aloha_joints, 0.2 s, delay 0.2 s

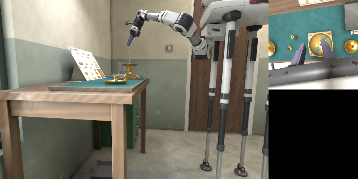R joints -66 111 67 99 86 90 -48, 781 111 1088, 44 9 -89, 18 -98 -1, 41. Torso joints 543. Base. Camera 478 1279 894, 21 -97 -12, -98 -22 0
[-1.149, 1.935, 1.176, 1.719, 1.496, 1.576, -0.835, 0.37, 0.543, 0.000, 0.000, 0.000]

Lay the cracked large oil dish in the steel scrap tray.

[-1.167, 1.880, 1.242, 1.873, 1.578, 1.493, -0.955, 0.37, 0.543, 0.000, 0.000, 0.000]
